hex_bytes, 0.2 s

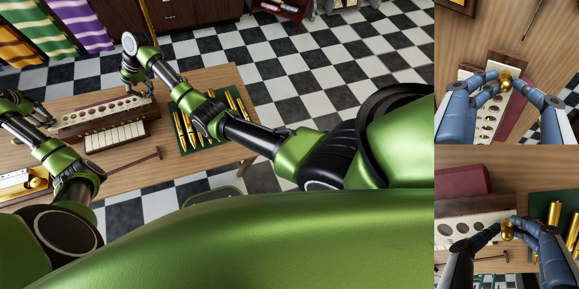R -324 608 483, 0 100 -1, 95 0 31, 13, tips 0 -16 144, 12 13 145, -12 14 145. L -696 606 353, 1 100 0, -53 0 85, 16, tips 0 17 143, 12 -22 146, -12 -9 143. Base. Head -16 68. Camera 751, 0 93 37, 100 0 0

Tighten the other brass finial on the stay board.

800800800800800800FFF800800800800800800800800800808805806800800800DBD80084882880087180D8007CB835800800800800800
